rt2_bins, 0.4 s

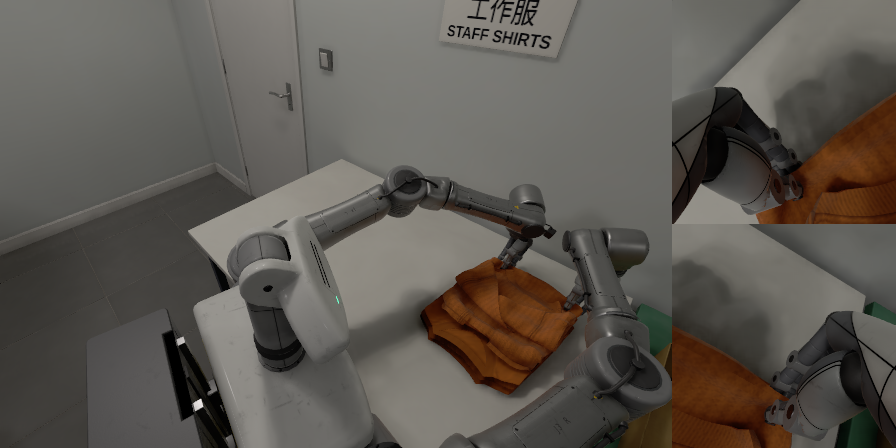R 805 -118 66, -42 0 -91, 91 1 -42, 2, tips 16 36 135, 26 54 136, 9 55 136, -11 55 133. L 794 67 59, -42 -3 -91, -90 -8 42, 2, tips 16 -37 135, 26 -54 136, 9 -55 137, -12 -52 131. Base. Camera -4 -257 792, 40 67 -63, 85 -53 -2

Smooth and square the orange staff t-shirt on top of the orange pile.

0 128 128 128 128 128 128 235 122 87 145 134 162 138 130 153 133 128 148 128 129 128 129 128 128 128 241 122 169 144 134 96 138 129 102 134 128 110 129 128 128 128
